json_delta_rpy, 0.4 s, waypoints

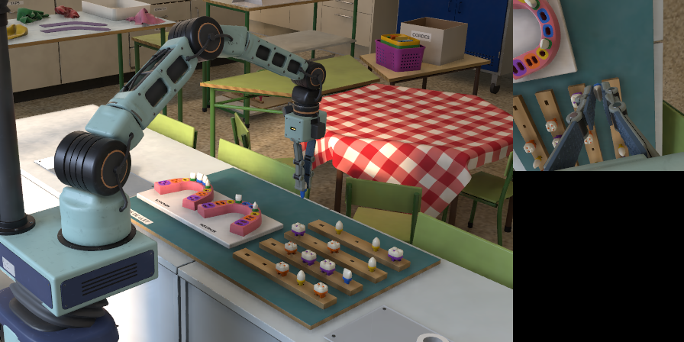R 665 60 140, 0 -1 -100, 100 7 0, 13. Base. Camera -650 -1184 882, 63 68 -37, 74 -67 2

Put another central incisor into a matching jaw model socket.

{"arm": {"position": {"x": -74.0, "y": 132.7, "z": -9.0}, "rotation": {"roll": 0.2, "pitch": 0.3, "yaw": 7.0}, "grip": 0.06}, "base": {"forward": 0.0, "left": -0.1, "turn_left": 0.0}}
